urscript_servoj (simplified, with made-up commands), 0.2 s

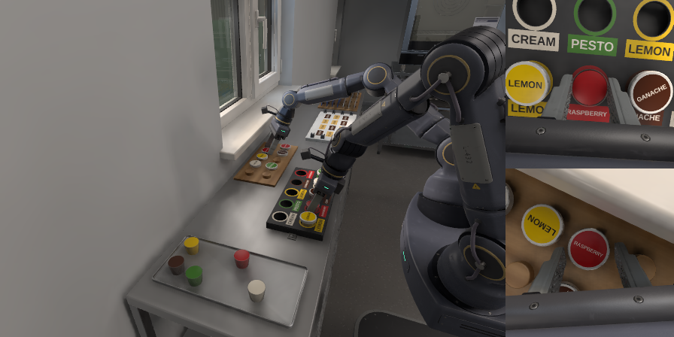R joints 20 52 14 54 -16 52 -40, 693 -322 30, 36 21 -91, 50 -86 0, 54. L joints -41 34 -9 113 -43 34 66, 439 20 40, 34 0 -94, 0 -100 0, 38. Torso joints 503. Base. Camera 335 729 556, 33 -81 -49, -93 -37 -3
right: servoj([0.3484, 0.9158, 0.2504, 0.9466, -0.2799, 0.9147, -0.6967])
right: rq_move(129)
left: servoj([-0.7082, 0.5995, -0.1513, 1.9662, -0.7492, 0.5999, 1.1563])
left: rq_move(168)
set_torso([0.503])
set_base([0.000, 0.000, 0.0000])

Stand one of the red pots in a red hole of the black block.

right: servoj([0.3490, 0.9178, 0.2493, 0.9538, -0.2806, 0.9048, -0.6955])
left: servoj([-0.7097, 0.6038, -0.1545, 1.9687, -0.7527, 0.5929, 1.1624])
left: rq_move(173)
set_base([0.000, 0.000, -0.0001])
